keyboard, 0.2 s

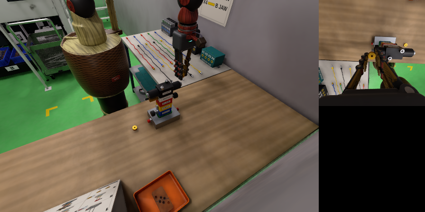R 100 376 538, 2 100 -1, -84 1 -54, 23. Base. Camera 650, 0 74 67, 100 0 0

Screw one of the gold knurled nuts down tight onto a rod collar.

> a38 r7 s9 q1 x9
